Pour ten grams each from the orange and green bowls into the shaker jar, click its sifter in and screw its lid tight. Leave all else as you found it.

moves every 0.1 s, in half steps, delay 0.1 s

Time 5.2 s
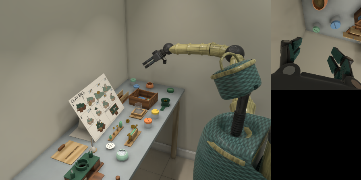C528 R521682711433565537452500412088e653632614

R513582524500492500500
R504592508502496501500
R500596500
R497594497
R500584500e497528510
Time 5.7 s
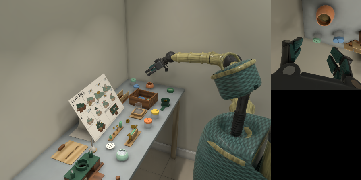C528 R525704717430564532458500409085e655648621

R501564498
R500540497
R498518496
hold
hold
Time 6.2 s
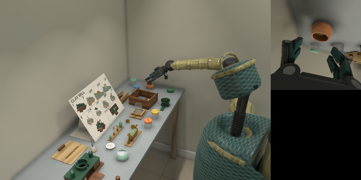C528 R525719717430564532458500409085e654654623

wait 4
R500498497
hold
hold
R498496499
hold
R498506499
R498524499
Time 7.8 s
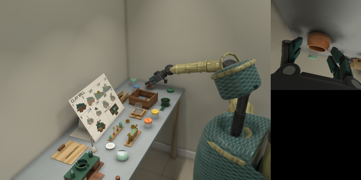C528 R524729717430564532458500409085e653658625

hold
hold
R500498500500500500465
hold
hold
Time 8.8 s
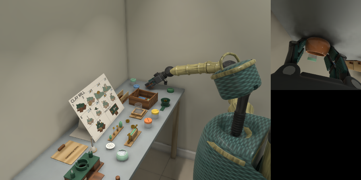C528 R524732717430564532458500409067e653660625

R500470497
R498444499
R498422499e502462488
R500402497e502454486
R499392492500498497500e503454484
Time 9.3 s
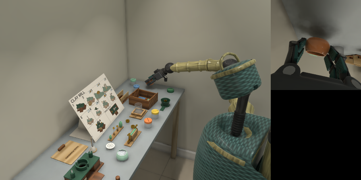C528 R524722717430564532458500409067e654655624

R493396474498492493500e503458484
R489406454496484492500e502460486
R487430432496476486500e503468487
R486456415494472482500
R484480408494470479500
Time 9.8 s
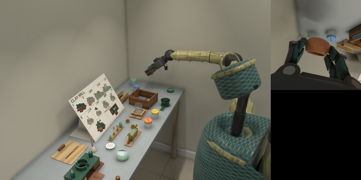C528 R523697708431569523468501405067e655644620

R482492406494468479500
R481498405495466478500
R482502406497466479500
R484502408498468480500e480478493
R485502409500468479500e476474491
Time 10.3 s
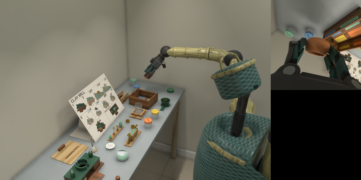C528 R518694684442582503496501400067e653639618

R484500408501468477500e472472490
R482500406502468479500e471472488
R485502406504468480500e471472488
R485502406504468480500e468472489
R484500408504468480500e463470487
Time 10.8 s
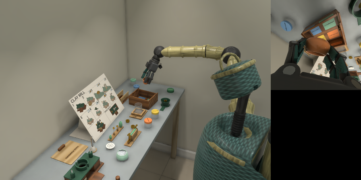C528 R515694660459591490525501403067e647632615

R484502408507468480500e463468485
R484502408508468481500e462468483
R485502409508468481500e460468482
R484506411510468482500e459468481
R484516411511468483500
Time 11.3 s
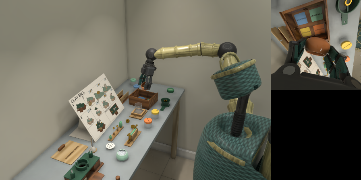C528 R511695636479597488552501415067e638623611

R486536417510470485500
R488556430510476485500
R492550457515486482500
R494530479521494478500
R493508489525498477500
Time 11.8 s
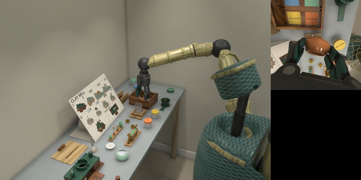C528 R508705617497600496571500429067e625617606

R494500492526500475500
R494498495526500475500
R495498496525500477500e432464450
R497498497518500481500
R497498495512500489500
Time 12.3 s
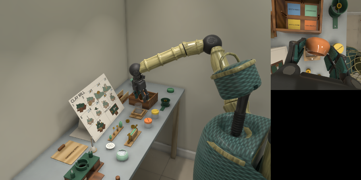C528 R507706615519596519571500430067e607607595

R500500497505500494500
hold
hold
hold
hold
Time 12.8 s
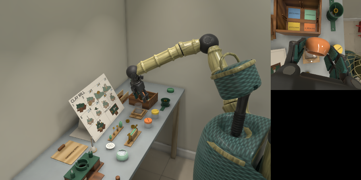C528 R506706615524594524571500430067e603605592

R500500500
hold
R500500500
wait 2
R497502500508500494500
R494506500513500488500
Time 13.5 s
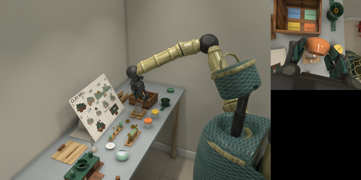C528 R506707615524594524571500430067e603605592

R490508499520500480500
R489508501524500478500
R490506499526500475500
R493504496526500475500
R494504495526500475500
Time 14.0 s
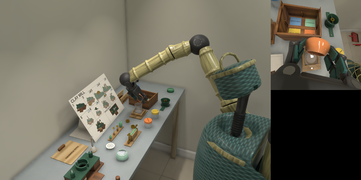C528 R504709616541581542571500430067e587604583

R497504495526500475500
R495504493526500475500
R492504494526500475500e424510444
R492502494526500475500e426514445
R495502493525500474500e429518451
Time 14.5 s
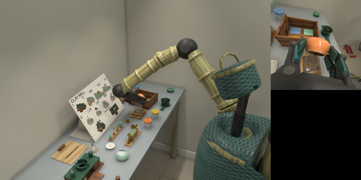C528 R503710614557558558571500430067e568605569

R495502493525500474500
R495504493526500475500
R495504493526500475500
R494502492525500477500
R495502493520500480500
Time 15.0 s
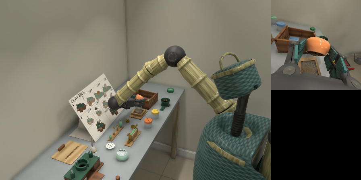C528 R501711613568528568571500430067e550611557

R495500496516500484500
hold
hold
hold
hold
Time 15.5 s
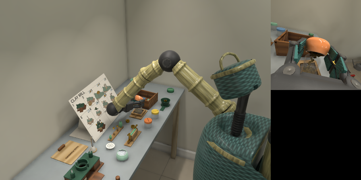C528 R501711612570516570571500430067e542616552

hold
hold
hold
hold
hold
